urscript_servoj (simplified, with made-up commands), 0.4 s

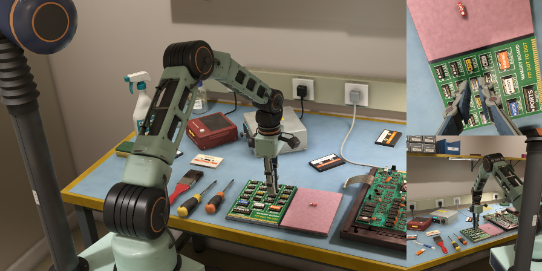R joints -15 48 -15 85 15 49 70, 593 54 878, -1 0 -100, -96 -27 1, 16. Torso joints 378. Base. Camera -585 -769 1815, 65 60 -46, 63 -77 -10
servoj([-0.2688, 0.8444, -0.2586, 1.4917, 0.2549, 0.8467, 1.2226])
rq_move(226)
set_torso([0.378])
set_base([0.000, 0.000, 0.0000])

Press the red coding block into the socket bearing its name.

servoj([-0.1608, 0.8510, -0.2567, 1.4477, 0.2425, 0.8893, 1.1060])
rq_move(220)
